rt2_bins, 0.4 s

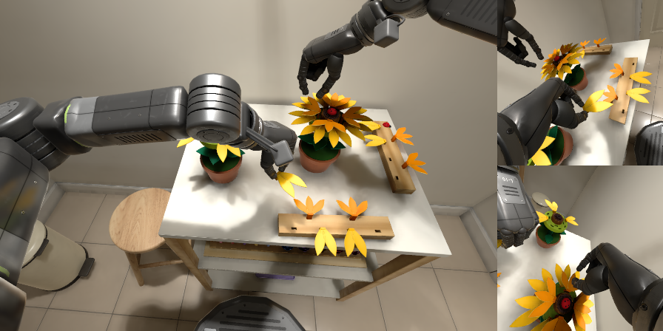R 552 -99 1048, 0 0 -100, 34 94 0, 7, tips 15 31 125, 15 62 126, 7 44 74, -10 40 66, -22 40 59. L 385 -29 971, -8 -9 -99, -74 67 -1, 2, tips 15 -35 124, 16 -58 125, 6 -44 72, -10 -40 64, -21 -39 58. Base. Head 5 49. Camera 97 6 1357, 61 5 -79, 8 -100 0

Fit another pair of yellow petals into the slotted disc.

0 128 128 128 128 128 128 237 128 128 128 128 128 128 128 128 128 128 128 128 128 128 128 151 149 150 125 129 184 254 128 128 128 128 128 128 128 128 128 128 128 128 128 128 128 128 128 128 128 128
